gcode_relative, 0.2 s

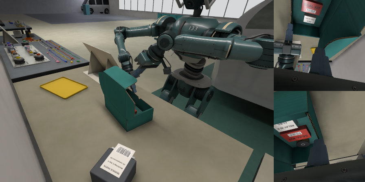R 413 -54 100, 1 57 -82, -100 1 0, 0. L 492 72 276, 24 -55 -80, 97 14 20, 0. Base. Camera 857 576 554, -51 -69 -51, -82 58 3

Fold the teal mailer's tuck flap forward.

T1 G91 G1 X11.5 Y-14.8 Z24.1 A0.0 B0.0 C0.0 S0.3
T2 G91 G1 X0.7 Y41.8 Z11.0 A0.0 B0.6 C-0.3 S0.0
